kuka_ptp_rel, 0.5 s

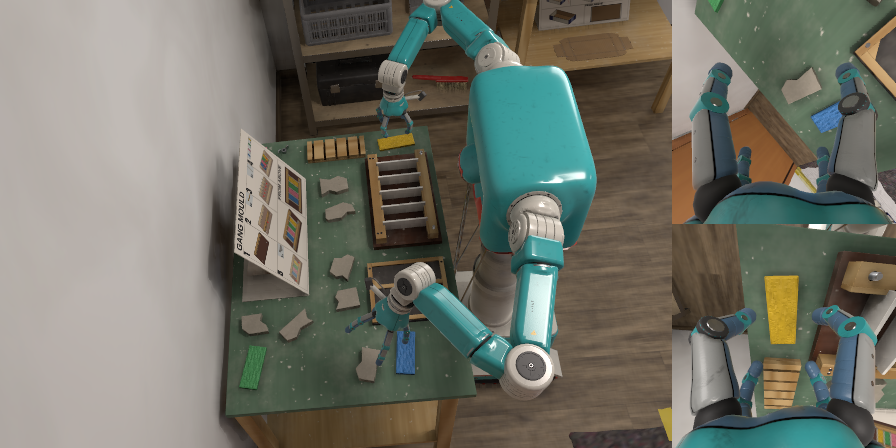R joints 50 82 -56 133 83 -83 10, 327 -323 71, 0 0 -100, 60 80 0, 81, tips 0 -47 123, 47 0 123, 0 47 123, -47 0 123. L joints 20 85 -13 133 -116 87 -41, 398 425 146, 43 18 -89, 4 -98 -18, 126, tips 0 73 123, 73 0 123, 0 -73 123, -73 0 123. Torso joints 446. Base. Camera 348 1031 1509, 9 -56 -82, -99 -1 -11

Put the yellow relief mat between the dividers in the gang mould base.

R: PTP_REL {A1 -3.01, A2 -2.30, A3 -2.44, A4 -1.95, A5 -4.68, A6 1.94, A7 -0.86}
R: GRIP(80.9)
